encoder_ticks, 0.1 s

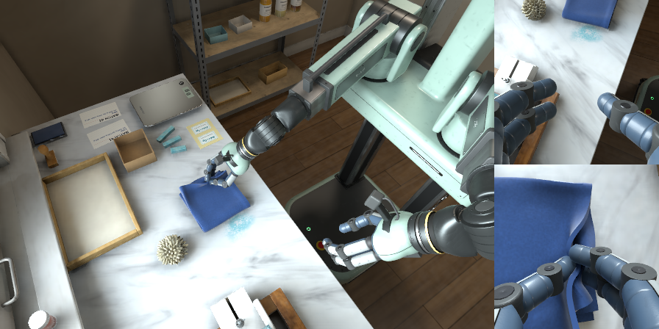R joints -11 79 38 -29 -49 108, 632 -152 45, 57 -27 -77, 0 -95 33, 0, tips 0 -9 145, 12 2 146, -12 8 148. L joints 22 107 46 36 -98 3, 540 214 262, 31 -50 -81, -93 -34 -15, 36, tips 0 27 146, 12 -25 147, -12 -25 147. Torso joints 715. Camera 808 304 810, -31 -48 -82, -85 52 2
1927,2943,38,1715,1490,3281,0,0,-9,145,12,2,146,-12,8,148,2296,3264,46,2456,935,2085,36,0,27,146,12,-25,147,-12,-25,147,715

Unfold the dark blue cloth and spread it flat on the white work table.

1919,2974,36,1723,1460,3269,0,0,18,129,12,-18,134,-12,-17,134,2296,3263,46,2456,935,2085,37,0,27,146,12,-26,147,-12,-26,147,715
